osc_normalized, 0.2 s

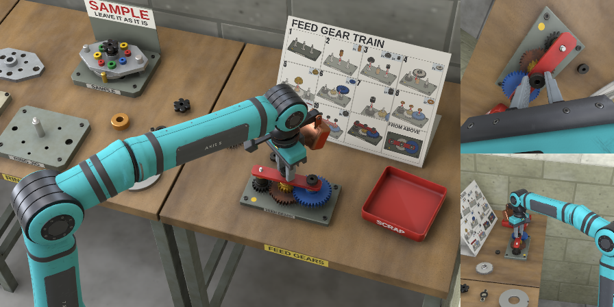R 558 -410 102, -1 0 -100, 61 79 0, 27. Camera -524 -809 1565, 57 29 -77, 36 -93 -8

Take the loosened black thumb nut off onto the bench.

[0.002, 0.004, 0.001, -0.005, -0.010, 0.664, 0.60]
